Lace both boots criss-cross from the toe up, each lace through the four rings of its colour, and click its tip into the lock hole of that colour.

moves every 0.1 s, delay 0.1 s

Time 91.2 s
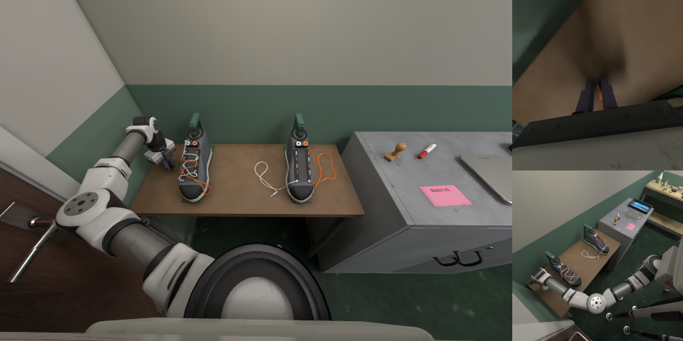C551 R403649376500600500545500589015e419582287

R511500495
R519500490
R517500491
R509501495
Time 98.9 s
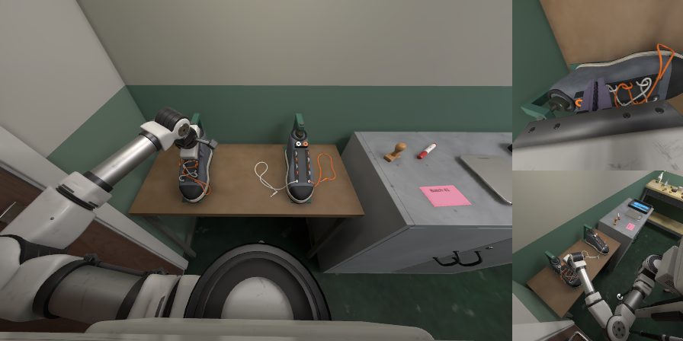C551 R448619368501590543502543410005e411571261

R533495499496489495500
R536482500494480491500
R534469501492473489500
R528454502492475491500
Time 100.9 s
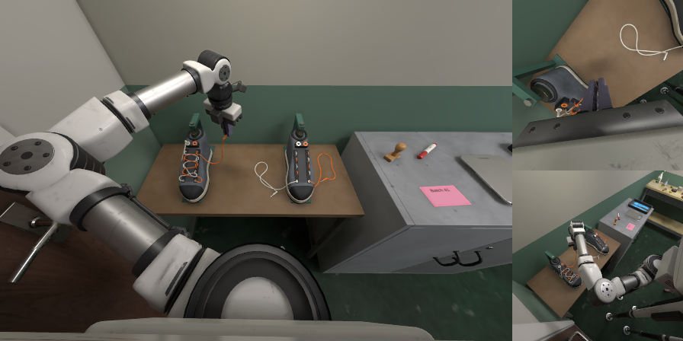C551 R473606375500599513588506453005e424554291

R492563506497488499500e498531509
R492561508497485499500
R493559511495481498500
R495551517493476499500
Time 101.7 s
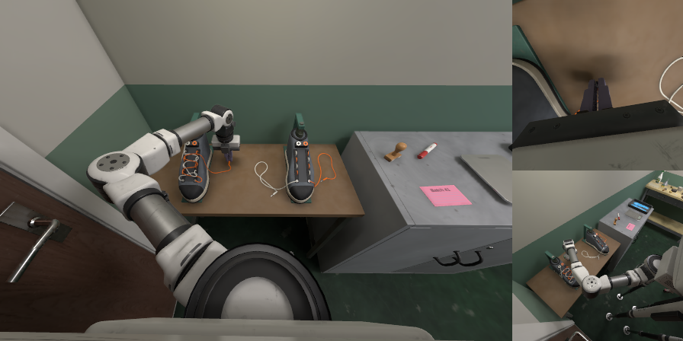C551 R469647386500600500600500501005e431574306

R500504504500500500510
hold
hold
hold
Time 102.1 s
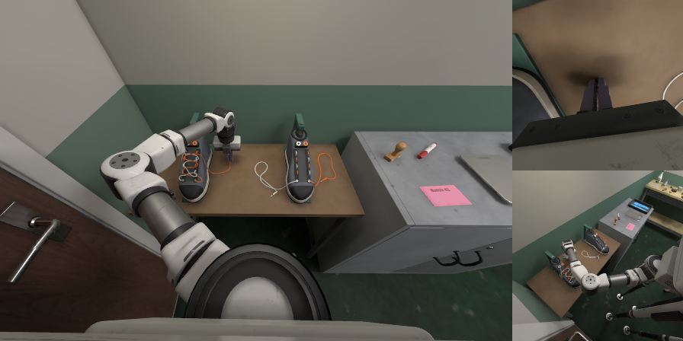C551 R469649388500600500600500501015e432574307

hold
hold
R500500500502500500500
R500499499511500500500
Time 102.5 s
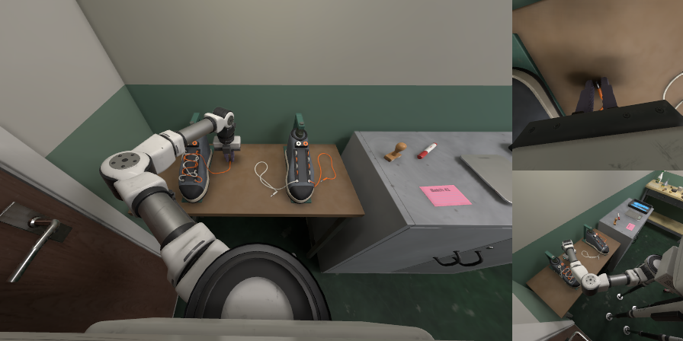C551 R469649388500600502600500501015e431574307

R500497498521501500500
R500496496527501500500
R500497495529500500500
R501498495529500500500
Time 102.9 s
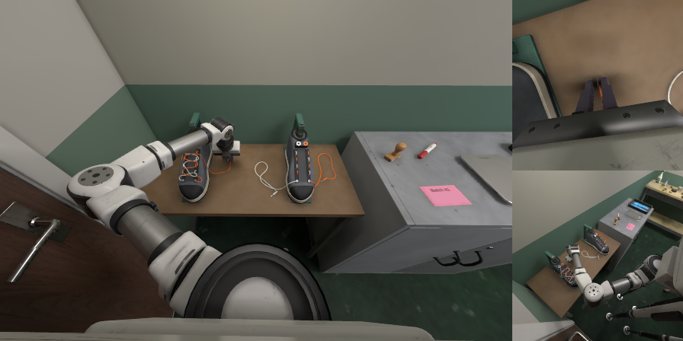C551 R469648386499594534600500501015e421574292

R502498495529501500500
R501498495529501500500e483538455
R501498495528500500500e489551456
R501499496524500500500e495551460
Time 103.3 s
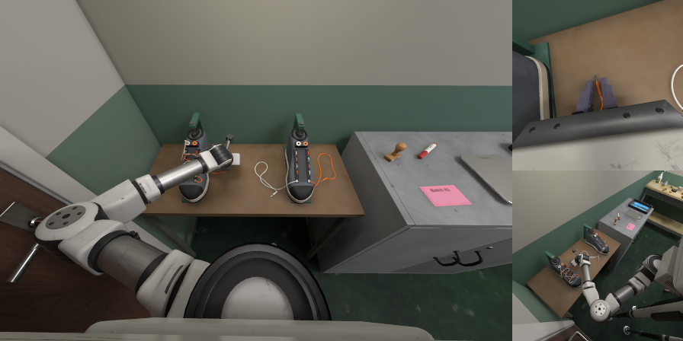C551 R469647384499569572600500501015e414588274

R501501497520500500500e500544467
R500501498513500500500
hold
R499500500
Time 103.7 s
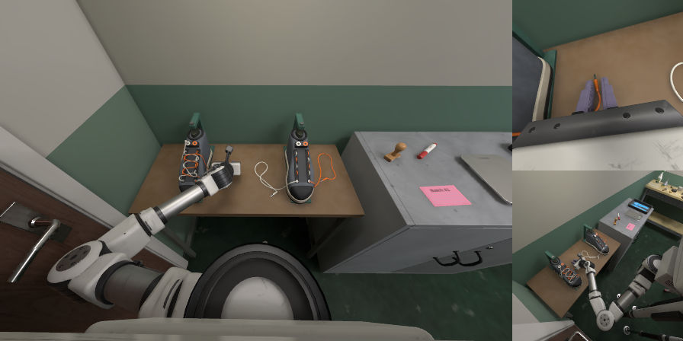C551 R469648383499557582600499501015e415600265

hold
hold
hold
R500501502
R500501503501500500485
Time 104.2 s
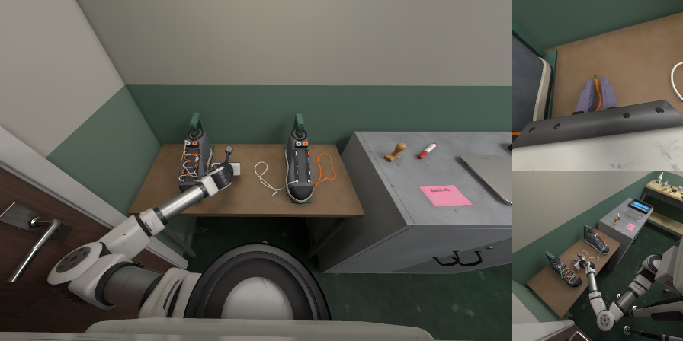C551 R469648383499558582600500501015e415600265

hold
R500501501500500500500
hold
R500499500499500500500
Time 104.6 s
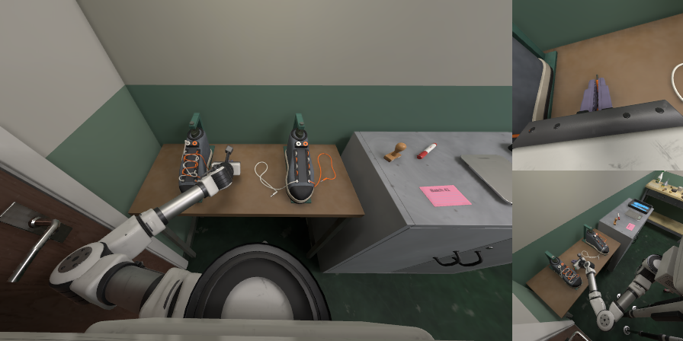C551 R469648384499557582600500501004e415601265

R499486501496500500500
R499469501492500500500
R498452501486500500500
R498444499480500500500
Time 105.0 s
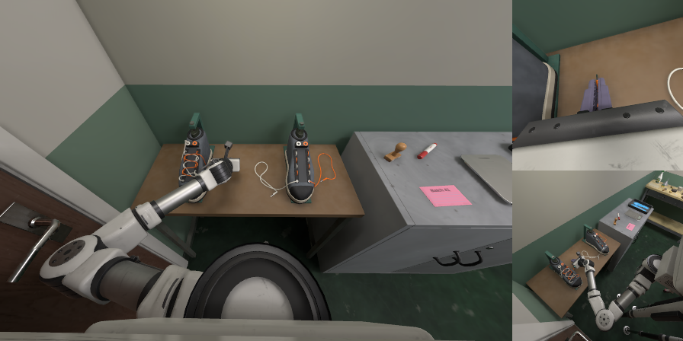C551 R469640384499564577600500501004e413586270

R494440496476500500500
R489441492475500500500
R482444486474500499500
R476449481474499499500
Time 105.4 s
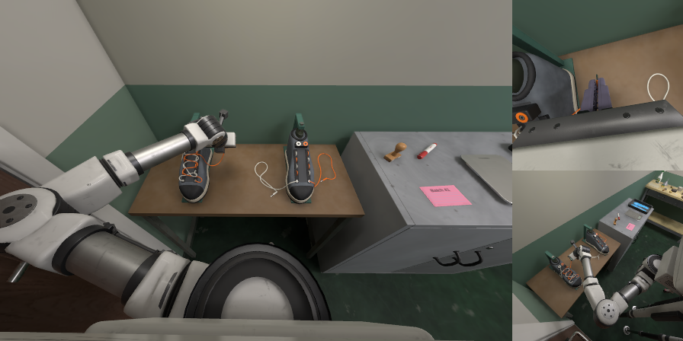C551 R464613381499588548600500501004e417555276

R470458479473500499500
R466468481472500500500
R463484486471500500500
R463498491471500500500
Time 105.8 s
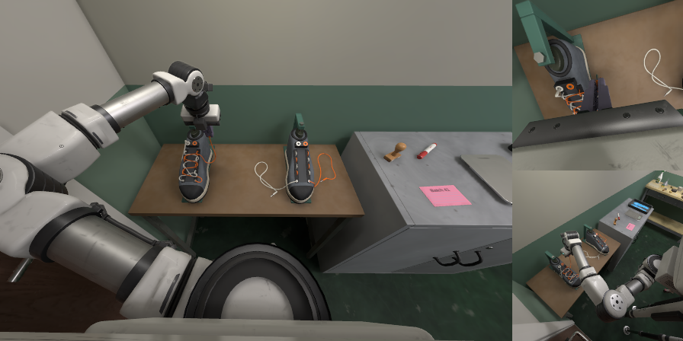C551 R454599374500599517600499500004e422545281

R466508496475500500500
R471511498481500500500
R481510499489499500500
R490506499
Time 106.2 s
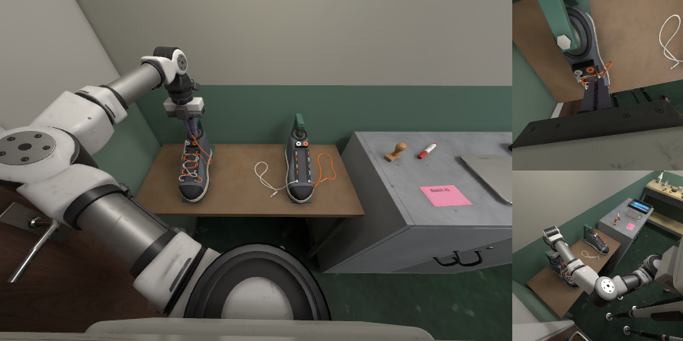C551 R441601372502599484600498500004e426547292

R496502499499500501500
hold
hold
hold
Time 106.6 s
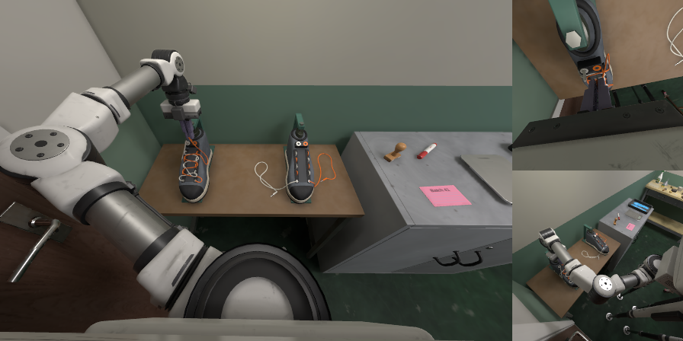C551 R440602372501599483600499500004e426547292

hold
hold
hold
hold
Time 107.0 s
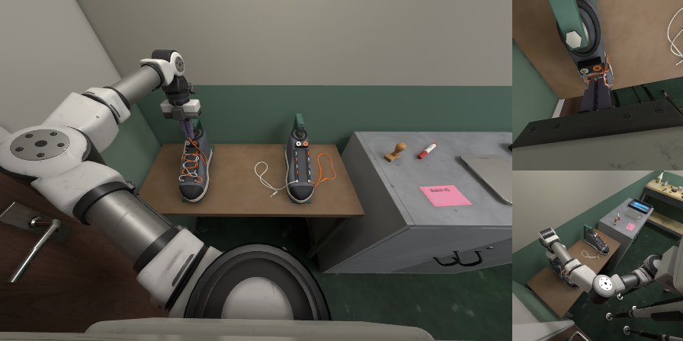C551 R440602372501599483600499500004e426547292

R501505502499500500500
R502509504
R501510505
R500508504
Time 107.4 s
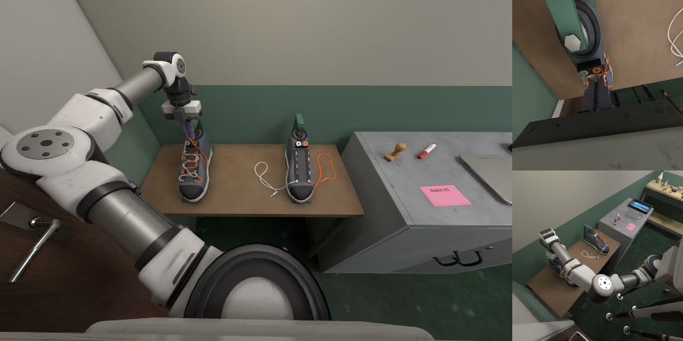C551 R440604373501598482600499500004e427549294

R500506502
hold
hold
hold
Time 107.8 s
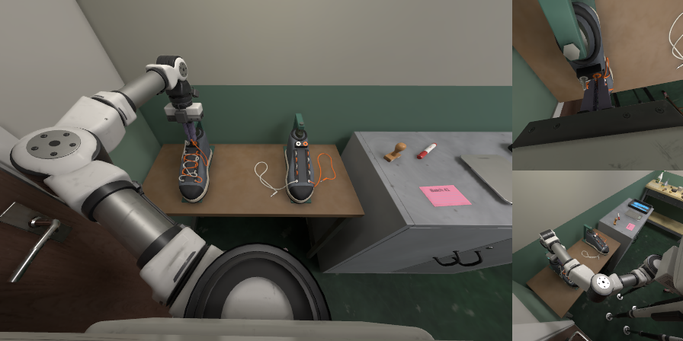C551 R440606374501598483600499500004e427550295

R499504502
R499507503500500500511
hold
hold
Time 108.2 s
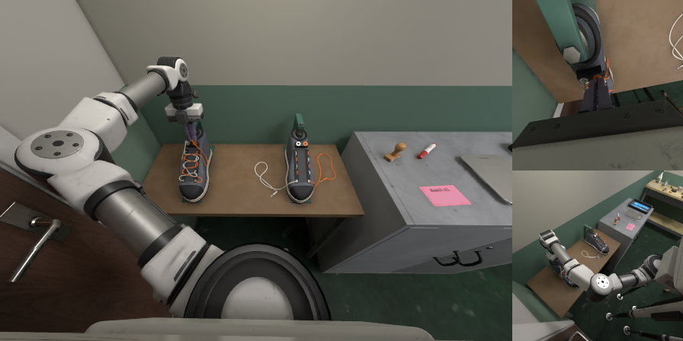C551 R440607375502598482600498500004e427550295

hold
R500499499502500501500
R501490493512500500500
R501482488522500500500
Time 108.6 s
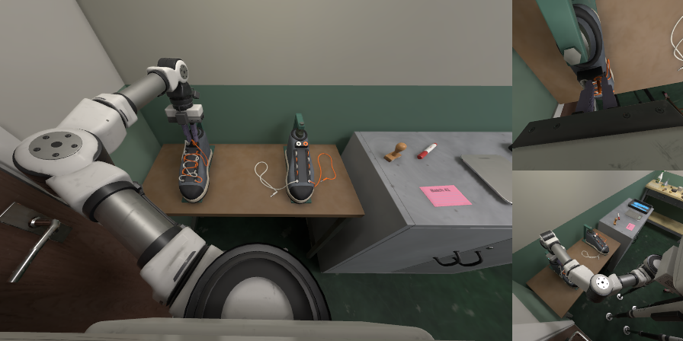C551 R440605373501600493600499500015e425549291

R500484488527499500500e473498439
R500492494528500500500e477507443
R500499500529500499500
R500499500527500499485
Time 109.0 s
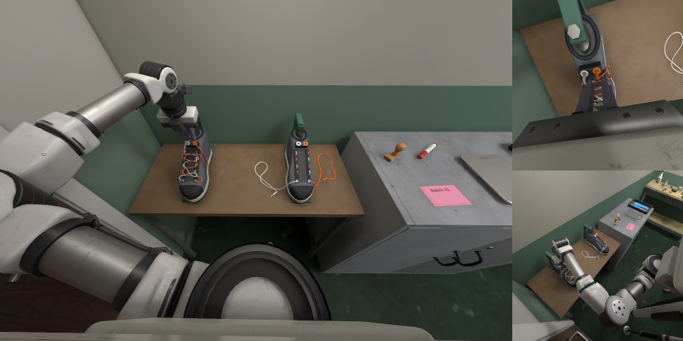C551 R440602371500596528600499500015e416550267

R501498499517500499500
R501499500507500500500
hold
hold
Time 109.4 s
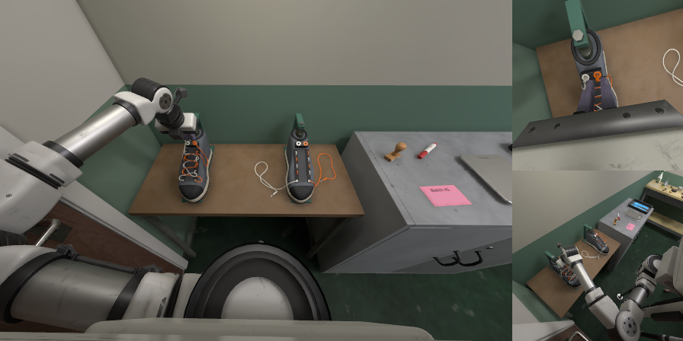C551 R440602371501590543600499501000e413553259

hold
R500501500
R500504502
R500508504
R500511505
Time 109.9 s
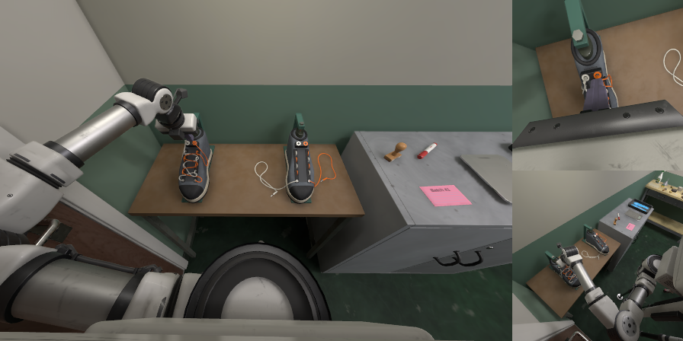C551 R440603371501590543600499501000e413554260

R500511505
R500513505
R500514506499498499500
R500512505499490495500
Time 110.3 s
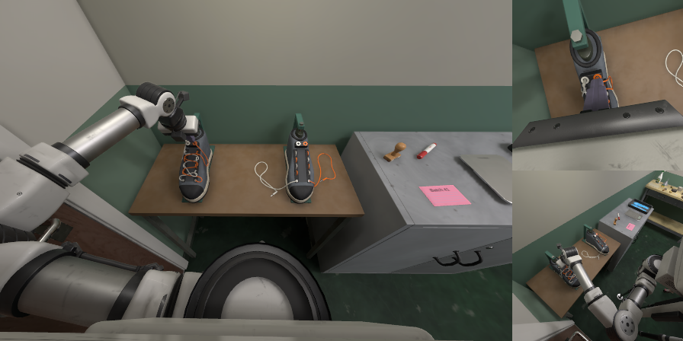C551 R441605373501590543600499501000e413555261

R500501502500500500500
hold
hold
R500502501
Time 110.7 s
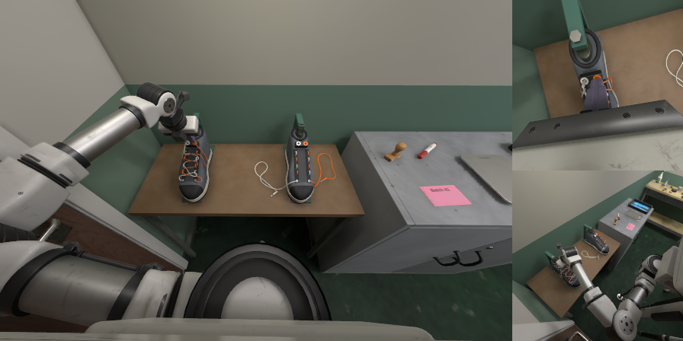C551 R441605373501590543600499500000e413555261

hold
hold
R499501500
R499501499500500500515
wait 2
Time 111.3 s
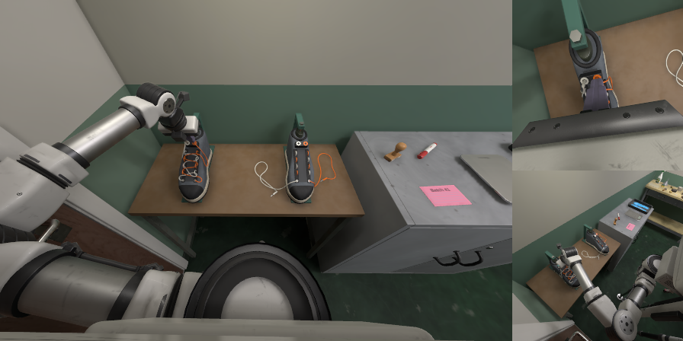C551 R441605372501590543600499500000e413555261

hold
hold
hold
R500501500
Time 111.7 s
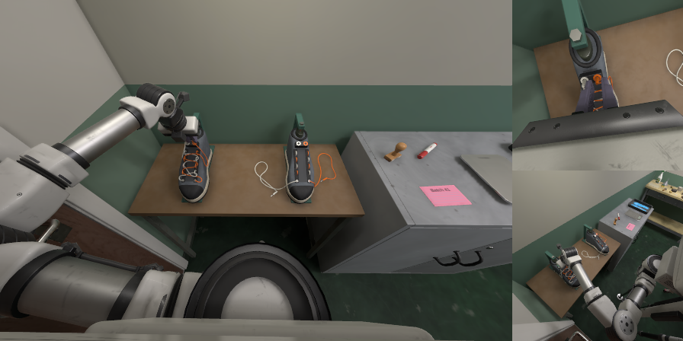C551 R440605372501590543600499501015e413555261

R500505502
R500508504500500500485
R500506503
hold
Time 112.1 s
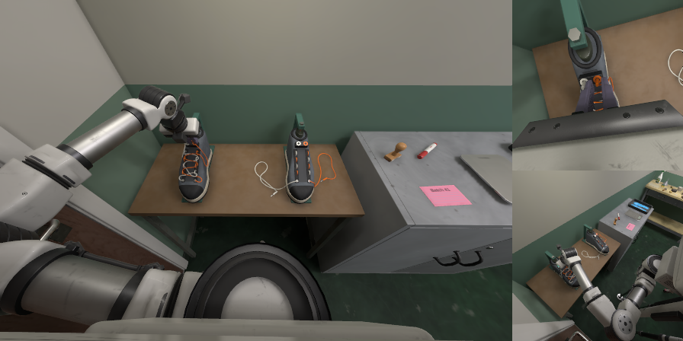C551 R440608373501590543600499501008e413556262

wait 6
R500499500
hold
hold
hold
R500499500500500500511
hold
hold
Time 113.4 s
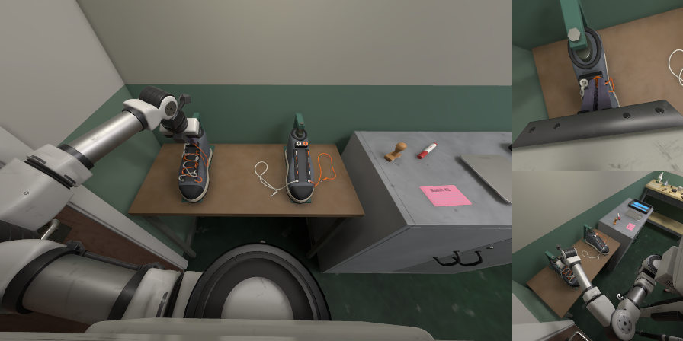C551 R440608373501590543600499501004e413556262

hold
R500500499
hold
R500499499
R500494497
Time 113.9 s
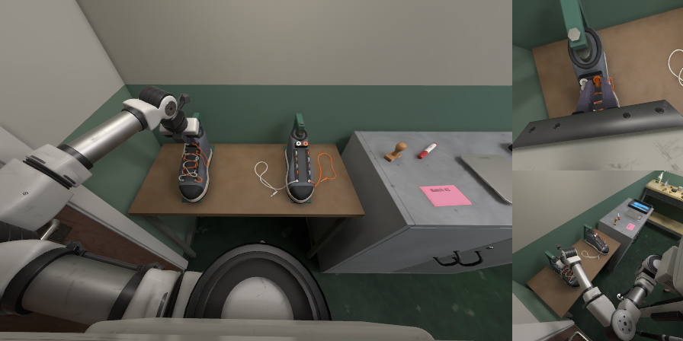C551 R440607373501590543600499501015e413556262

R500488495
R500483492
R500482491
R500487494
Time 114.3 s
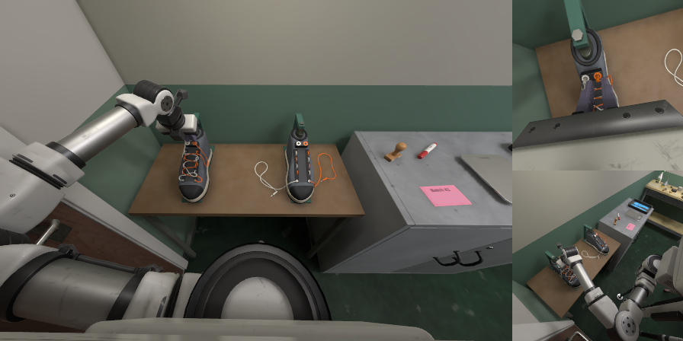C551 R440601370500590543600499501015e413553259

hold
R500499500
R500500500
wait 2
R503493488488500500500
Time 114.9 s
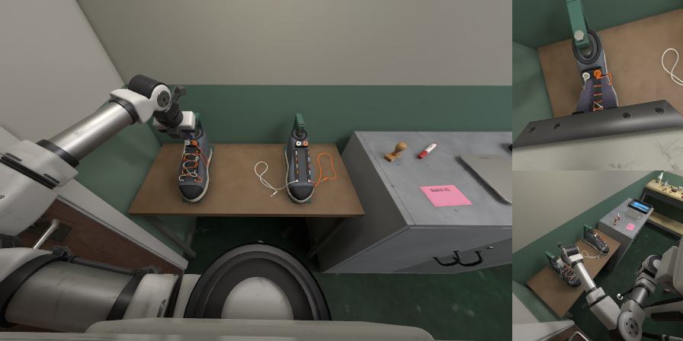C551 R440600370501590543600499500015e414552258

R507486477475500500500
R510481472469500501500e514477533
R510483474471500501500e511490534
R506488483481500500500
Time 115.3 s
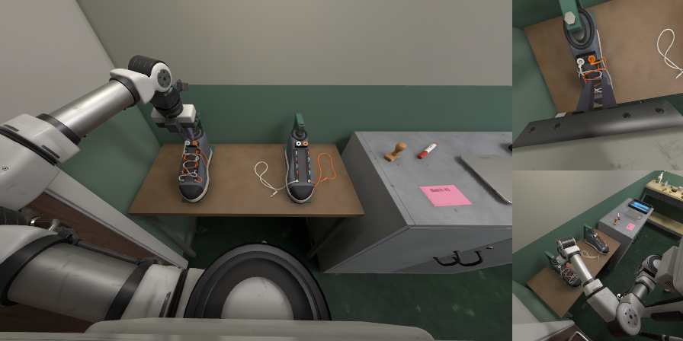C551 R443594361500599512600500500015e418545269

hold
R500499498
R500500499499500500500
hold
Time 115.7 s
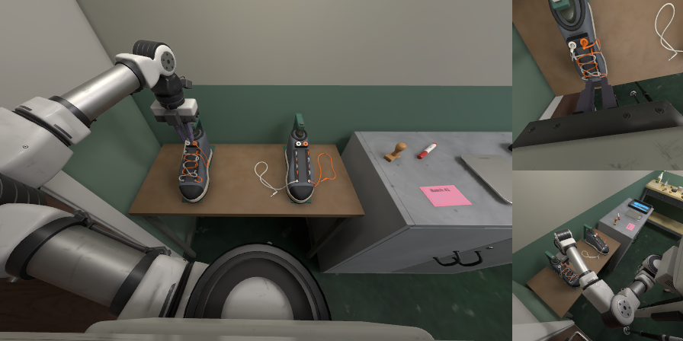C551 R444592358500600501600500500015e419544271

hold
hold
B498496500
B496489500
